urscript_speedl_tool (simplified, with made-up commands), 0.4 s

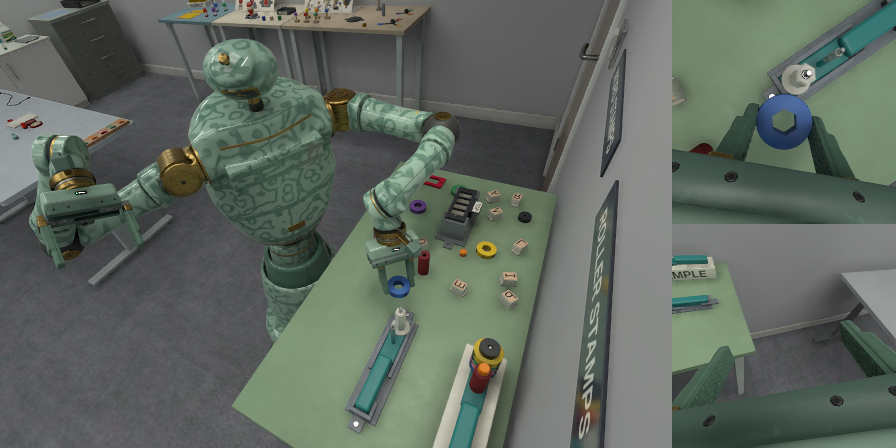R -467 420 409, 44 49 -75, -64 -40 -65, 110. L 59 691 481, 9 94 -33, -97 0 -24, 51. Base. Camera 805, -9 70 71, 99 12 0

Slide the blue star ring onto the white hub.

right: speedl(in_tool([0.000, 0.000, 0.000, 0.00, 0.00, 0.00]), a=5)
right: rq_move(0)
left: speedl(in_tool([0.111, 0.034, 0.004, 0.01, 0.00, -0.03]), a=5)
left: rq_move(146)
set_base([0.000, 0.000, 0.000])
